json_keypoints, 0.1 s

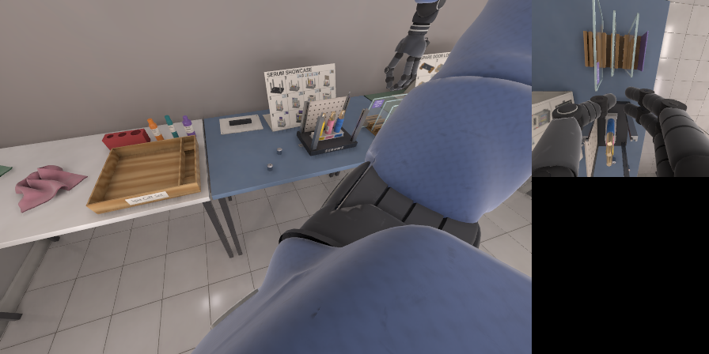R 264 -1067 268, -5 4 -100, -86 51 7, 13, tips 0 -18 176, 15 17 178, -15 17 178. Base. Head -47 48. Camera 106 -67 593, 46 -48 -75, -73 -69 0
{"arm": {"points": [270.9, -1071.3, 387.5, 278.4, -1075.1, 266.7, 250.3, -1058.4, 268.9], "thumb": [0.0, -18.4, 176.4], "index": [15.2, 16.9, 177.8], "middle": [-15.2, 16.9, 177.8]}, "base": [0.0, 0.0, 0.000], "head": [-0.814, 0.843]}

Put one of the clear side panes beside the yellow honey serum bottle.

{"arm": {"points": [232.6, -1104.1, 386.8, 239.3, -1108.6, 265.9, 211.4, -1092.1, 268.1], "thumb": [0.0, -17.7, 176.3], "index": [15.2, 17.0, 177.7], "middle": [-15.2, 17.0, 177.8]}}
